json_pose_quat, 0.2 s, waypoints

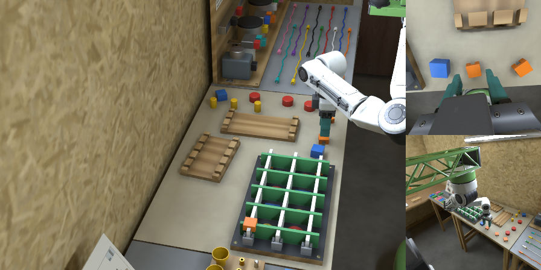R 547 45 57, 0 0 -100, 13 -99 0, 50. Base. Camera 474 1520 1081, 25 -77 -59, -96 -28 -4
{"arm": {"position": [0.547, 0.045, 0.057], "rotation": [0.000, 0.998, 0.067, -0.002], "gripper": 0.050}, "base": [0.000, 0.000, 0.000]}

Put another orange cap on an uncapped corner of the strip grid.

{"arm": {"position": [0.547, 0.045, 0.046], "rotation": [0.000, 0.997, 0.078, 0.000]}}
